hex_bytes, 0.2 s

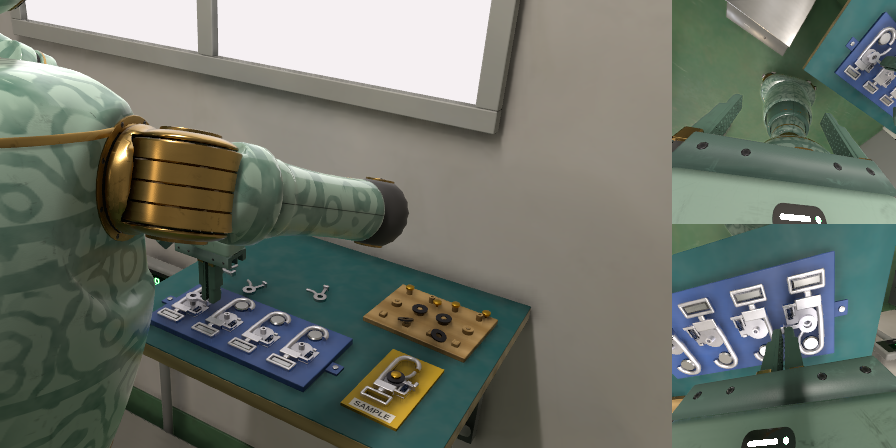R -175 585 949, 0 100 0, -87 0 50, 5. L -416 430 900, 0 100 0, 98 0 -20, 110. Camera 629, 2 42 91, 100 -6 0

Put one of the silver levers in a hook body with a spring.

8067F7825800800800FFF800801800800800800000
